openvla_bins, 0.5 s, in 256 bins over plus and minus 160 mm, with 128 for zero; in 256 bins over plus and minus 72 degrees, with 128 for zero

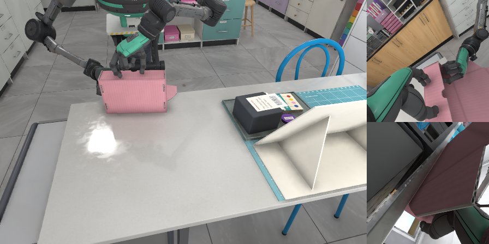R -272 -106 825, 3 56 -83, 100 -2 2, 25, tips 15 26 124, 23 66 125, 7 66 125, -10 41 63, -21 39 57. L -173 -167 768, -5 76 65, 95 -16 26, 57, tips 15 -11 124, 24 -83 125, 6 -83 125, -10 -40 66, -21 -39 60. Base. Camera 1284, 2 -76 -65

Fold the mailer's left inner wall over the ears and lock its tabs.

128 128 128 128 130 131 33 128 129 128 129 121 128 128 122 128 128 128 128 128 128 128 128 128 128 128 128 128 153 127 130 128 128 128 128 128 128 128 128 128 128 128 128 128 128 128 128
